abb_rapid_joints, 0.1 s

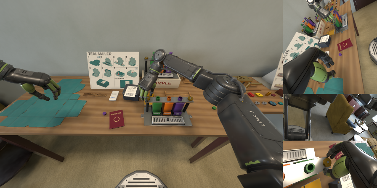R joints 89 15 -83 58 123 -97 -91, 495 -37 145, 0 1 -100, -74 68 0, 36, tips 15 21 125, 23 72 125, 7 72 125, -10 40 66, -21 39 59. L joints 97 84 -75 96 121 -86 -46, 398 398 238, 0 0 -100, -47 88 0, 14, tips 15 -32 124, 23 -61 126, 7 -61 125, -10 -40 66, -21 -39 59. Torso joints 357. Base. Head 0 43. Camera 105 2 531, 73 0 -68, 0 -100 0
T_ROB_R: MoveAbsJ [89.5,15.0,-82.9,57.8,123.2,-97.0,-90.8], vmax, fine, tool0;
T_ROB_R: g_MoveTo 35.6;
T_ROB_R: Set_thumb [14.6,21.1,124.9];
T_ROB_R: Set_index [23.3,71.5,125.4];
T_ROB_R: Set_middle [6.7,71.8,125.3];
T_ROB_R: Set_ring [-9.6,40.0,65.6];
T_ROB_R: Set_little [-21.0,39.0,59.5];
T_ROB_L: MoveAbsJ [96.7,84.3,-75.0,95.5,120.6,-86.0,-45.8], vmax, fine, tool0;
T_ROB_L: g_MoveTo 13.9;
T_ROB_L: Set_thumb [14.8,-32.2,124.2];
T_ROB_L: Set_index [23.5,-61.4,125.6];
T_ROB_L: Set_middle [6.5,-60.8,125.1];
T_ROB_L: Set_ring [-9.7,-40.0,65.9];
T_ROB_L: Set_little [-21.3,-38.7,59.3];
Set_torso [356.5];
Set_base [0.0,0.0,0.0];
Set_head [0.0,42.9];

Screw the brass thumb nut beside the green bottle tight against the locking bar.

T_ROB_R: MoveAbsJ [89.6,14.9,-83.0,57.7,123.1,-96.9,-90.7], vmax, fine, tool0;
T_ROB_R: g_MoveTo 32.8;
T_ROB_R: Set_thumb [14.6,24.1,123.9];
T_ROB_R: Set_index [23.3,70.5,125.4];
T_ROB_R: Set_middle [6.7,70.8,125.3];
T_ROB_R: Set_ring [-9.6,40.1,65.7];
T_ROB_R: Set_little [-20.8,38.9,59.5];
T_ROB_L: MoveAbsJ [96.7,84.3,-75.0,95.4,120.6,-86.0,-45.9], vmax, fine, tool0;
T_ROB_L: Set_thumb [14.8,-32.4,124.1];
T_ROB_L: Set_index [23.3,-62.0,125.3];
T_ROB_L: Set_middle [6.5,-61.3,124.4];
T_ROB_L: Set_ring [-9.7,-40.0,66.0];
T_ROB_L: Set_little [-21.0,-38.6,59.2];
Set_base [0.1,-0.1,0.0];
Set_head [0.1,42.9];
